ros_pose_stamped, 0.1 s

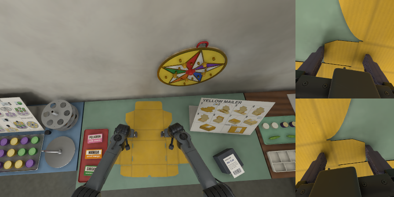R 340 -148 14, 0 3 -100, 1 -100 -3, 94. L 336 132 14, 0 -3 -100, 1 -100 3, 94. Base. Head 0 69. Camera 216 0 1031, 36 0 -93, 0 -100 0
right_pose: {position: {x: 0.3396, y: -0.1484, z: 0.0140}, orientation: {x: -1.000, y: -0.004, z: 0.000, w: 0.017}}
right_gripper: {position: 0.0940}
left_pose: {position: {x: 0.3364, y: 0.1325, z: 0.0137}, orientation: {x: 1.000, y: 0.006, z: 0.000, w: 0.014}}
left_gripper: {position: 0.0940}
base: {forward: 0.0000, left: 0.0000, turn_left: 0.000}
head: {pan: 0.001, tilt: 1.199}

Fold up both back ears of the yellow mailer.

right_pose: {position: {x: 0.3396, y: -0.1555, z: 0.0140}, orientation: {x: -1.000, y: -0.005, z: 0.000, w: 0.022}}
left_pose: {position: {x: 0.3364, y: 0.1206, z: 0.0137}, orientation: {x: 1.000, y: 0.005, z: 0.001, w: 0.020}}
base: {forward: -0.0002, left: 0.0000, turn_left: 0.000}
head: {pan: 0.004, tilt: 1.198}
